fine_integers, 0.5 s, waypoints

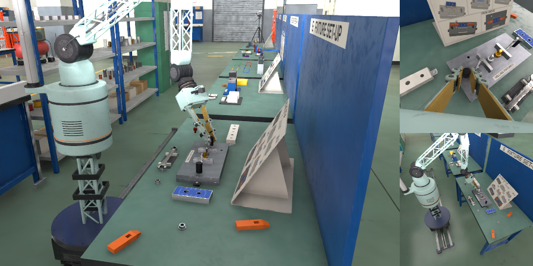R -291 -669 64, -49 -38 -78, -62 79 0, 23. Base. Camera -1640 -615 586, 94 -1 -35, -1 -100 0
-29126,-66874,6400,8132,-23566,2856,2273,0,0,0

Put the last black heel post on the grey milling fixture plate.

-29121,-66853,6299,8162,-23576,2865,3801,35,-2,0
